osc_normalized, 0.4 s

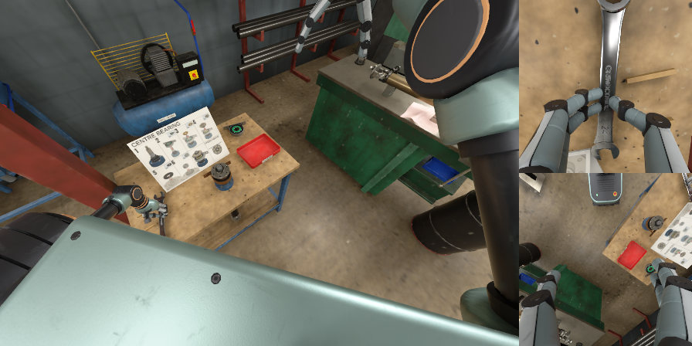R 622 -28 674, 0 0 -100, 0 100 0, 126, tips 0 -75 146, 12 74 147, -12 74 147. L 283 561 31, 2 -3 -100, -57 82 -4, 9, tips 0 13 143, 12 -12 145, -12 -13 145. Base. Camera 122 21 857, 53 13 -84, 24 -97 0

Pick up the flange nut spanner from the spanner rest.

[-0.001, -0.002, 0.000, 0.000, 0.000, 0.000, -1.00, 0.000, 0.000, 0.000, 0.000, 0.000, 0.000, 0.000, 0.000, 0.000, -0.001, -0.001, 0.106, 0.000, 0.000, 0.000, 1.00, 0.000, 0.000, 0.000, 0.000, 0.000, 0.000, 0.000, 0.000, 0.000, 0.000, 0.000, 0.000]
